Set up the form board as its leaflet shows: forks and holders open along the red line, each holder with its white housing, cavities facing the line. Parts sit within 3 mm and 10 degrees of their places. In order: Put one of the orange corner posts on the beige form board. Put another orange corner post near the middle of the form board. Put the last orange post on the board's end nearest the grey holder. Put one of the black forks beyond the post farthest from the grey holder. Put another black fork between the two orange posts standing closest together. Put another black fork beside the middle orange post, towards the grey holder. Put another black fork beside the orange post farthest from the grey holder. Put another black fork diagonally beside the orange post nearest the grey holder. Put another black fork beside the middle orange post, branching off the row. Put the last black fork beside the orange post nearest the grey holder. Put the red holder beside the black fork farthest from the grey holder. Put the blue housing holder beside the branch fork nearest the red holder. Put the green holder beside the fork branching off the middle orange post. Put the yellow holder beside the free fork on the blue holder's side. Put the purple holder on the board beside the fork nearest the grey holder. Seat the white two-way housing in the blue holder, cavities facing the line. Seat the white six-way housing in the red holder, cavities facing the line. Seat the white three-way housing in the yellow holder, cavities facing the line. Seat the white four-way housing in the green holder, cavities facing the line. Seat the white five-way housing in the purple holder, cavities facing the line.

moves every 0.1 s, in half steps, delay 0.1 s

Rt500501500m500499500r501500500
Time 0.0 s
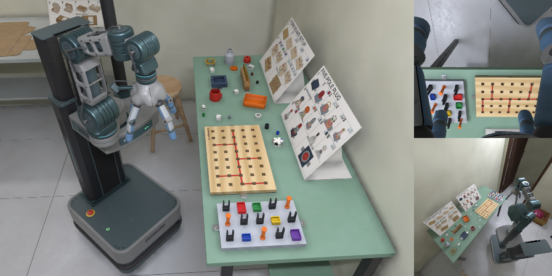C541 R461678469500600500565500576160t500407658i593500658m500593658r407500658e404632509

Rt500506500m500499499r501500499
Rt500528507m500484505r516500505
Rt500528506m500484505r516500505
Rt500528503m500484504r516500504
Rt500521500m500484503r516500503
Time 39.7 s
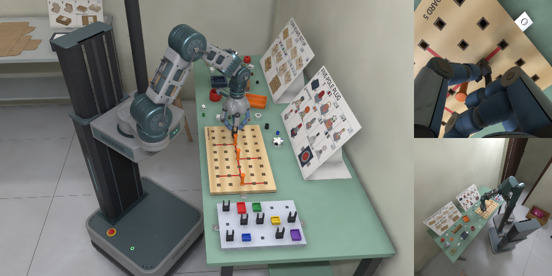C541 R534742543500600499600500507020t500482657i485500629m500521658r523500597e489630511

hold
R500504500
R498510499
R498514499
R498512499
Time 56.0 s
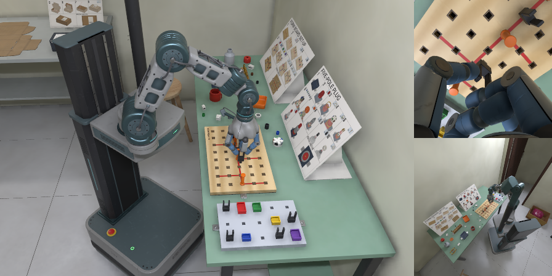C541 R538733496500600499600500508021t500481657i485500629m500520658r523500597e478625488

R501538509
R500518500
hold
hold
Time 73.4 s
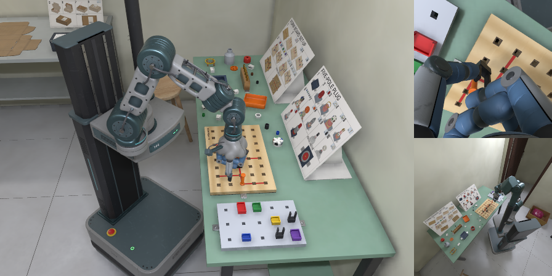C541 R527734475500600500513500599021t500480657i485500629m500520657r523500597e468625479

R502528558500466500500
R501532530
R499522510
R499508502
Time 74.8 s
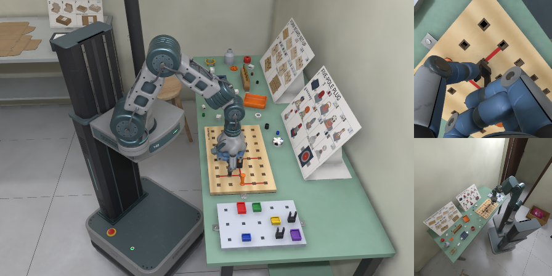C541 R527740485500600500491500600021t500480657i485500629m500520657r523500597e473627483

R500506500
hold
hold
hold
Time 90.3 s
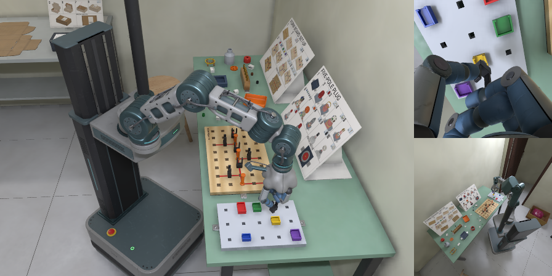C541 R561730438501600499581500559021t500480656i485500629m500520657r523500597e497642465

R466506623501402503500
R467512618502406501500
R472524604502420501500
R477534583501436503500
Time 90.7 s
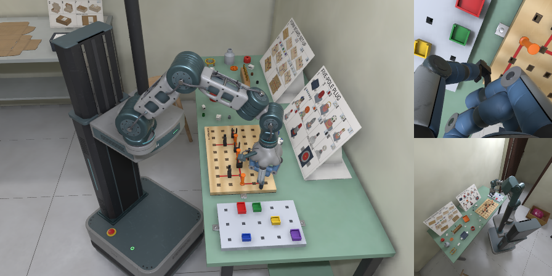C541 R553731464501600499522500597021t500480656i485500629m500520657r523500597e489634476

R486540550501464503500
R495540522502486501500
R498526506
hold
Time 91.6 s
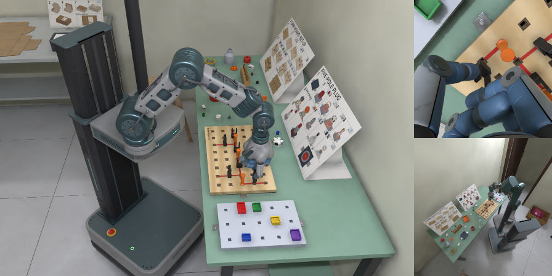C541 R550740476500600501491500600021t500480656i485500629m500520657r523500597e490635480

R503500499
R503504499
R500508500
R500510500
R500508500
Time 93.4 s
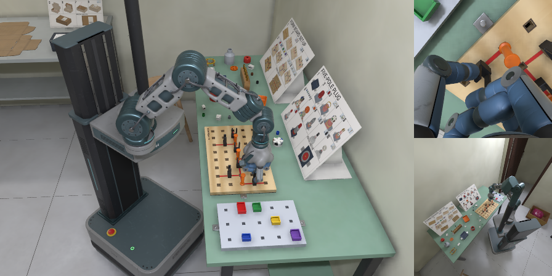C541 R550745476500600501492499600021t500480656i485500629m500520656r523500597e492637480

R500500500t500492497
Rt500492497m500506499
Rt500489501m500508500
Rt500491503m500510501
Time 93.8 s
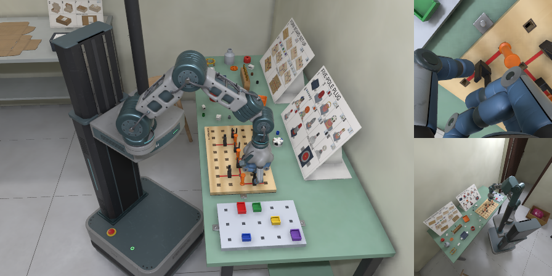C541 R550745476500600501492499600036t500471654i485500629m500526655r523500597e492637480

Rt500494503m500510502
hold
Rt500500501
hold
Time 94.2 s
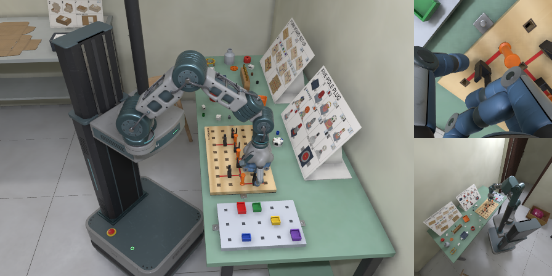C541 R550745476500600501492499600054t500463657i485500629m500536657r523500597e492637480

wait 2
R497478495500506500500
R495458490500518500500
R491456482499544497500
R489470477499570497500
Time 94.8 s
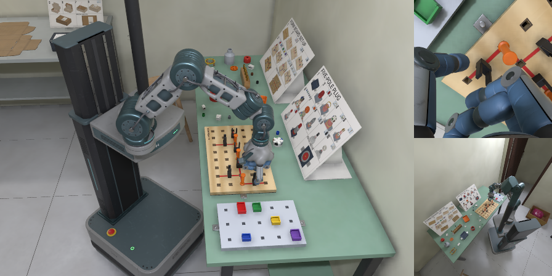C541 R550740475501600500497500600054t500463658i485500629m500536657r523500597e490635480

R488480473499584497500e478494491
R487486470499586497500
R485490470499586497500
R485494468499586497500
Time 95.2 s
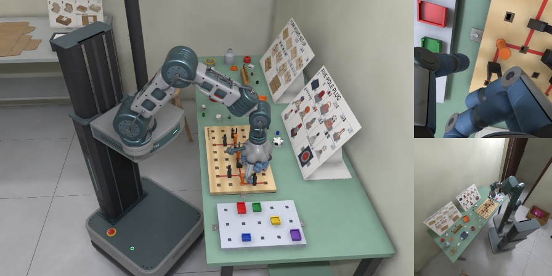C541 R547735470503600498552500586054t500463658i485500629m500536657r523500597e485632478

R485496468497586497500
R485498468496588499500
R485500468496588499500
R487500468496586499500
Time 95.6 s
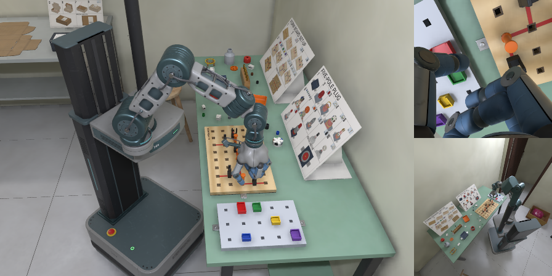C541 R544734463502600495593500538054t500463658i485500629m500536657r523500597e482631477

R485502468498586499500
R485504468497586501500
R487508468497586501500e508510488
R487512470495586503500e508514488
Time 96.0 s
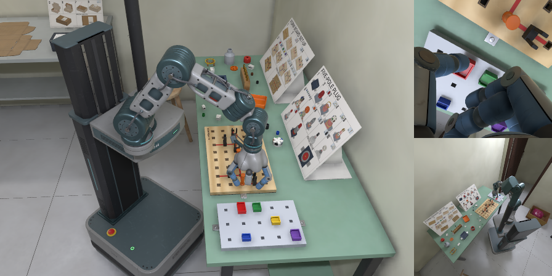C541 R541735456498600493597500475054t500463658i485500629m500536657r523500597e483631475

R487516470495588503500
R488520473497588501500
R492524479497586501500
R492528480499584504500
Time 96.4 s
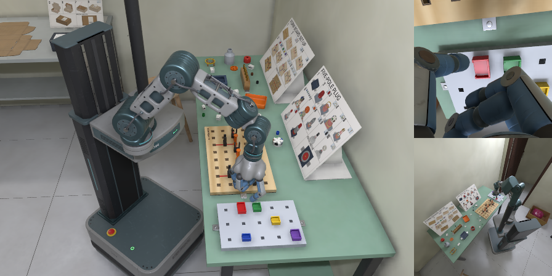C541 R538738450492599493562500421054t500463658i485500629m500537657r523500597e486634472

R493540483499574504500
R494550485499558502500
R496550492500532500500
R499542497
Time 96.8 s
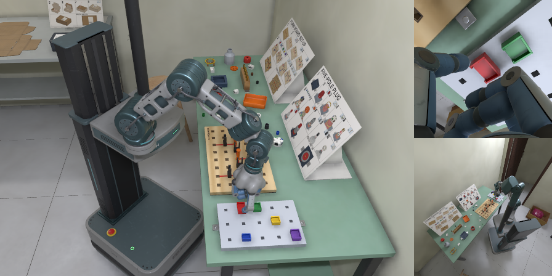C541 R536746446487599498512500401054t500463658i485500629m500537657r523500597e491638468

R500524500
hold
hold
Rt500508500m500492500
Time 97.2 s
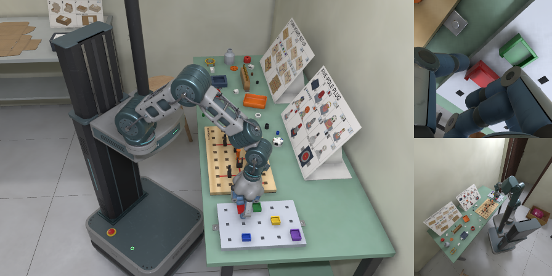C541 R536752446487599499508500400054t500463658i485500629m500537657r523500597e493641466

hold
hold
hold
hold
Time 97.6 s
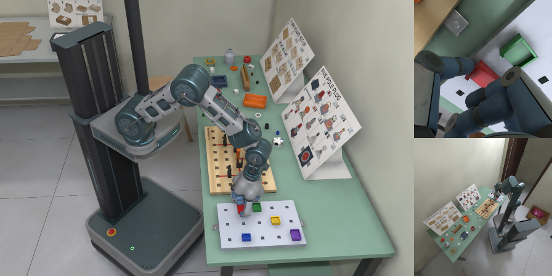C541 R536752446487599499508500400040t500471658i485500629m500530657r523500597e493641466

Rt500501500m500498501
Rt500502499m500497500
Rm500496500
Rt500503499m500496499
hold
Rt500503500m500496498
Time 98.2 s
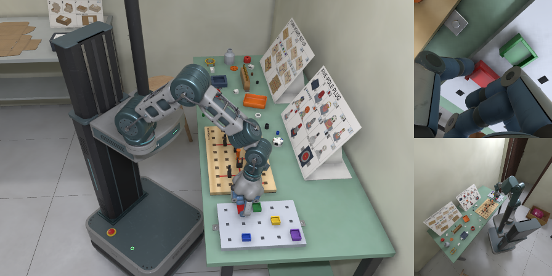C541 R536752446487599499508500400038t500472657i485500629m500529658r523500597e493640466

Rm500496497
Rm500497497
R499486502
R499462504
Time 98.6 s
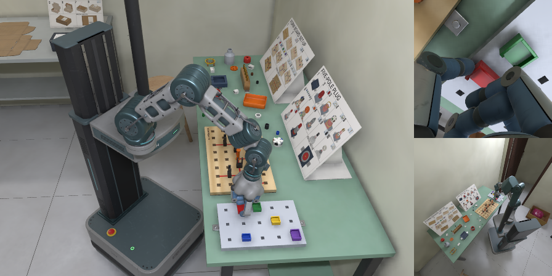C541 R536752446487599499508500400038t500472658i485500629m500529657r523500597e493641466

R500438519500490500500
R498422544500474500500
R497424573500462500500
R496440600499454502500
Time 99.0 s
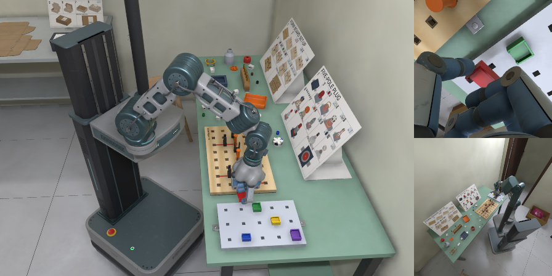C541 R536738452488599497520500402038t500472658i485500629m500529656r523500597e488634471

R497464619499450502500
R496482627499448502500e480484554
R494492627501450503500
R492498626502450501500
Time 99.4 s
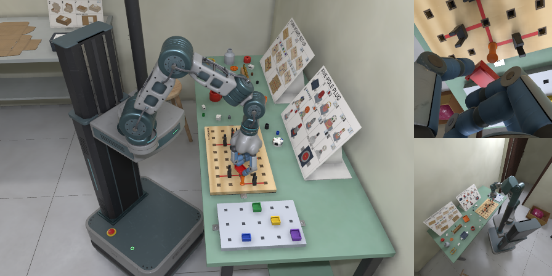C541 R536731477490599492555499416038t500472658i485500629m500529656r523500597e482627483

R497500630502450501500
R495500631500450500500
R495500629500450500500
R495500629502448501500
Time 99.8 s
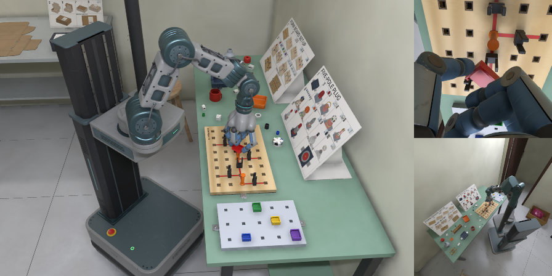C541 R534731504494599489581499442038t500472658i485500629m500529656r523500597e481625494

R496502627501448503500
R494504627502450501500
R494512627500450500500
R495524623500450500500
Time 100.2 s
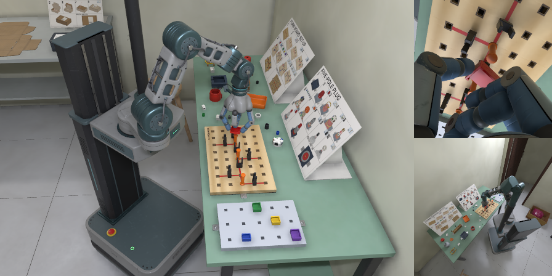C541 R534732532497599488597500476038t500472658i485500629m500529656r523500597e485626506

R497540606502456501500
R497554579502464501500
R497560547500476500500
R499554521
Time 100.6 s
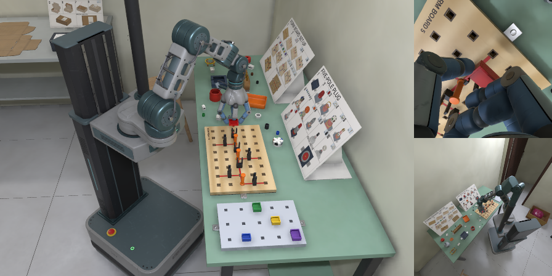C541 R533741552500599487600500506038t500472658i485500629m500529656r523500597e491630521

R501536504503498499500
R501516498
hold
hold
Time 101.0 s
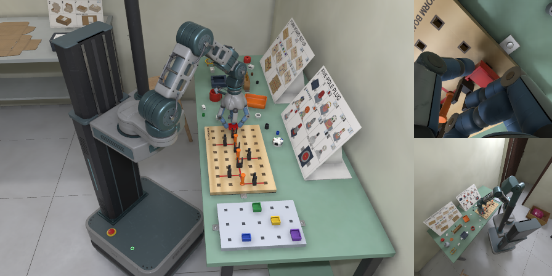C541 R533748554501599487600500509038t500472658i485500629m500529656r523500597e494634525

hold
R500500500500502500500
R499500502
R499502502
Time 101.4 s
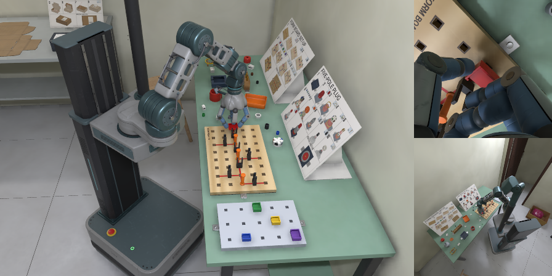C541 R533748554501599488600500508038t500472658i485500629m500529656r523500597e494634525

R500506500
R500508500
R500508500
hold
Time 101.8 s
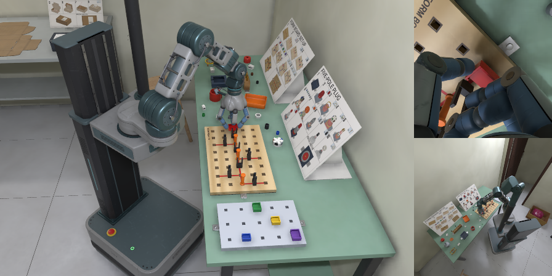C541 R533749554501599487600500508038t500472658i485500629m500529656r523500597e494634526

hold
hold
R500506500e498508499
R500512500
R500514500
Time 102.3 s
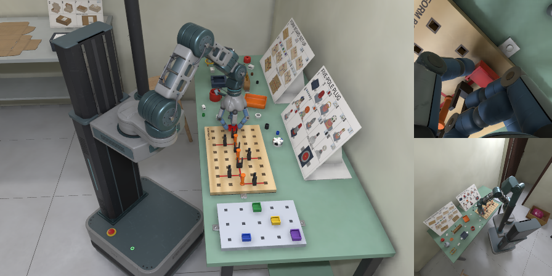C541 R533750554501599487600500508038t500472658i485500629m500529656r523500597e495635526

R500512500
R500508500
hold
hold
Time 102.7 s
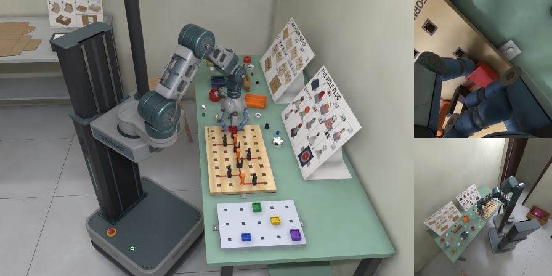C541 R533752554501599487600500508038t500472658i485500629m500529656r523500597e495636527

Rt500489500m500508500
Rt500488499m500506499
Rt500488498m500506498
Rt500491499m500505500
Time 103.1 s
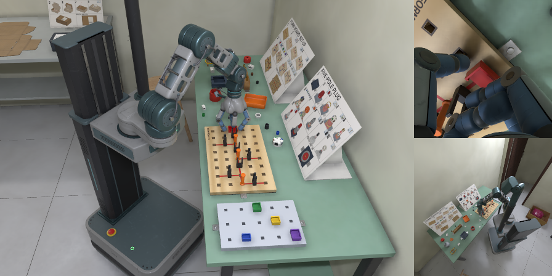C541 R533752554501599487600500508053t500462657i485500629m500534656r523500597e495636527

Rt500501500m500503501
Rt500505501m500501502
Rt500507501
hold
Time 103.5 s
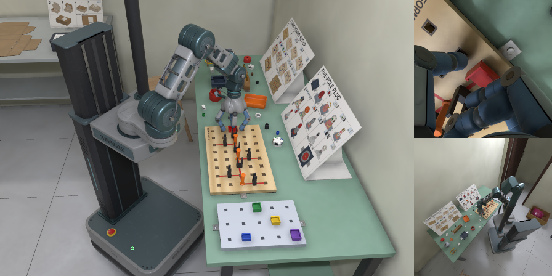C541 R533752554501599487600500508056t500462657i485500629m500537657r523500597e495636527

hold
Rt500502500
Rt500501500
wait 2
R501474496500502500500
R500446487500504500500
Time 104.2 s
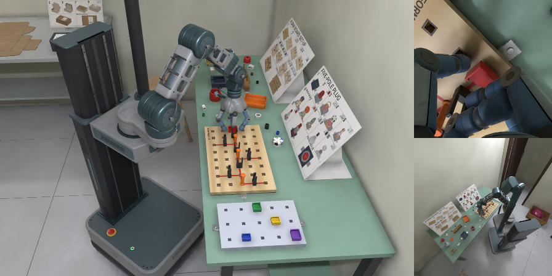C541 R533752554501599487600500508052t500466658i485500629m500537657r523500597e495636527

R501432458500516500500
R503436427500528500500
R507450397500536500500
R506470380499538502500
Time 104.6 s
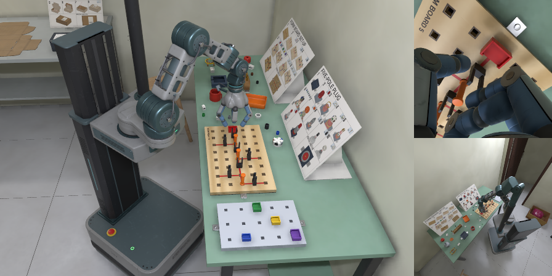C541 R533740546500599488600499497052t500466658i485500629m500537657r523500597e490630517

R506486373499540502500
R506494373499542502500
R505498371498542499500
R505500371498540499500
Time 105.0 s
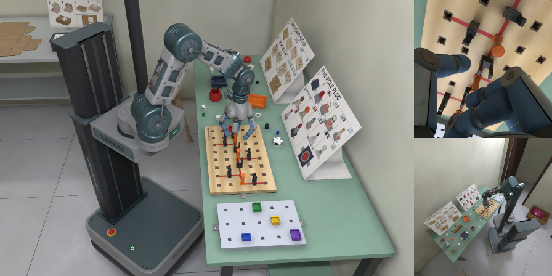C541 R534735519496599489595500468052t500466658i485500629m500537657r523500597e485627503

R506500373500540500500
R508500374500540500500
R507500372498540499500
R505500371498540499500
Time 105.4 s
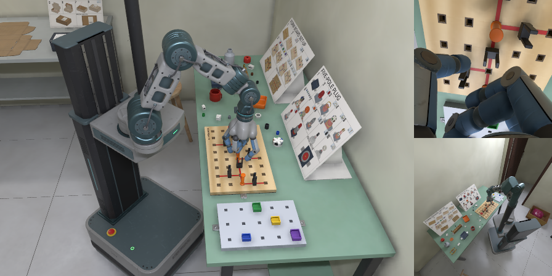C541 R536735492493599490581500441052t500466658i485500629m500537657r523500597e484627491

R507500372500540500500e504518442
R507500372500540500500
R504500373498540499500
R506500373498542499500
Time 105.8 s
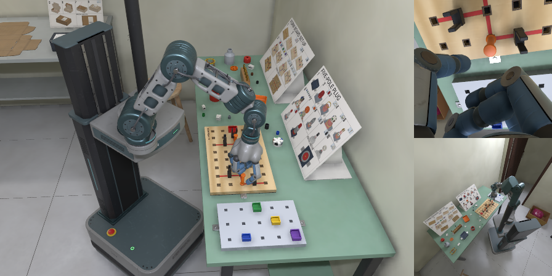C541 R537735465490599493560500420052t500466658i485500629m500537657r523500597e485630479

R508502372498542499500
R507508372498540499500
R505518377498538499500
R505532384498538499500
